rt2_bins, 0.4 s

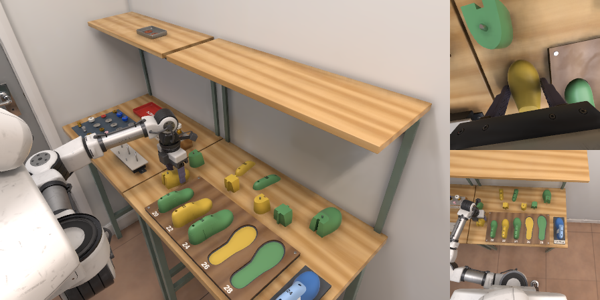R 644 289 22, 0 0 -100, 3 -100 0, 62. Base. Camera 228 -512 765, 51 63 -59, 75 -66 -6

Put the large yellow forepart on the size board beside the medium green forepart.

0 128 111 158 128 128 128 125 128 128 128
